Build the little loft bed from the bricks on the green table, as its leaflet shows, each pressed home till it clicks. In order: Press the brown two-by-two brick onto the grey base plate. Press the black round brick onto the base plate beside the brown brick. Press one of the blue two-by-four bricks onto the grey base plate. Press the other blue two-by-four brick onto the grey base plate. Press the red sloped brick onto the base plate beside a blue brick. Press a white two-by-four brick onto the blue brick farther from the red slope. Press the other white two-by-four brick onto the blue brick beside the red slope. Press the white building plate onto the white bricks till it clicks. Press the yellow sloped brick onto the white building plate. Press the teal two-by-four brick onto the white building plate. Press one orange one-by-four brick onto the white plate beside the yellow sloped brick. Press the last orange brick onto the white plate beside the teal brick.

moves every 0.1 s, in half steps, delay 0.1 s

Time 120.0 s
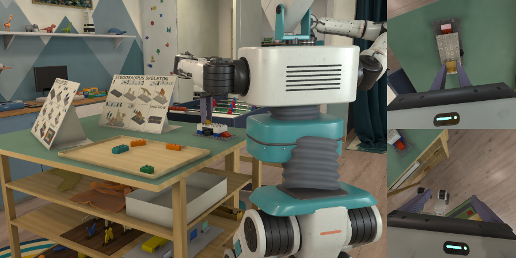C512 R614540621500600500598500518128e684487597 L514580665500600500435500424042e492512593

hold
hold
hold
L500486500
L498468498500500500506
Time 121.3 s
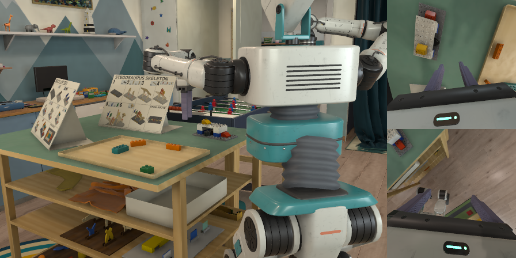C512 R614540621500600500598500518128e684487597 L487572644500600500480500402048e462506573

L414510430500446498500e440502426
L414512428498446500500
L414510430498446500500
L414510430498446500500
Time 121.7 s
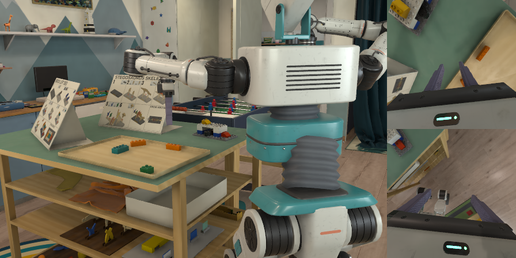C512 R614540621500600500598500518128e684487597 L468574629500600500521500402048e449507556

L414512430500448500500
L414512428500448500500
L414510428498446500500
L414510430498446500500
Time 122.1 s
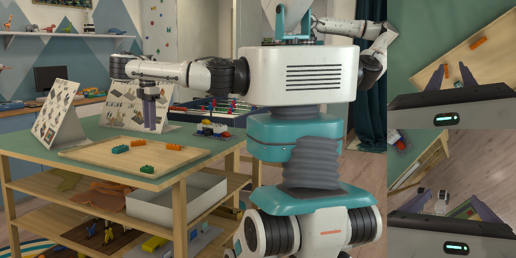C512 R614540621500600500598500518128e684487597 L449577613500600500558500418048e442510538

L415514432498448500500
L417518434498452500500
L428522442500464500500
L444526454500480502500
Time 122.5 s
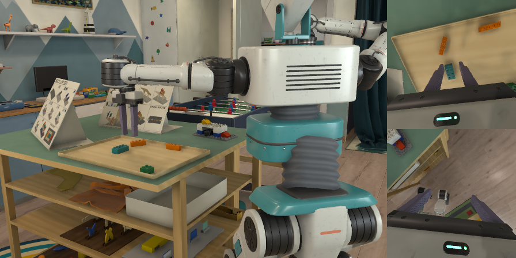C512 R614540621500600500598500518128e684487597 L432580600501600500582499443048e440514525

L465526473500492502500
L484524488
L495514497
L500504498498500500500
